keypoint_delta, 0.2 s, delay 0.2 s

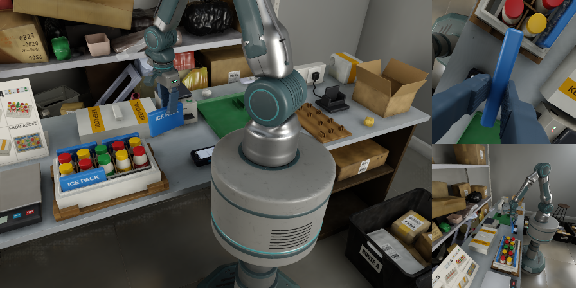R -163 560 994, 0 100 2, -63 -2 78, 19. Base. Camera 790, 1 58 81, 100 -1 0

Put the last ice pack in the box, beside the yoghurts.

R440501418489499500510500492 B500500500
